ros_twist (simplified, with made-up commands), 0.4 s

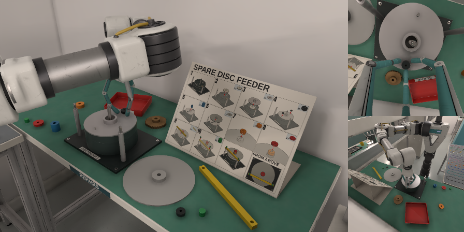R 547 -60 101, 0 0 -100, 30 95 0, 33, tips 0 -23 200, 20 12 199, -20 11 199. Base. Camera -64 -774 627, 67 54 -51, 62 -78 0

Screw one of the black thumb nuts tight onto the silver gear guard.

twist: {linear: {x: 0.000, y: -0.002, z: 0.000}, angular: {x: -0.01, y: -0.01, z: 2.06}}
gripper: {position: 0.032}
thumb: {thumb_x: 0.000, thumb_y: 0.000, thumb_z: 0.000}
index: {index_x: 0.000, index_y: 0.000, index_z: 0.000}
middle: {middle_x: 0.000, middle_y: 0.000, middle_z: 0.000}
cmd_vel: {linear: {x: 0.000, y: 0.000}, angular: {z: 0.000}}
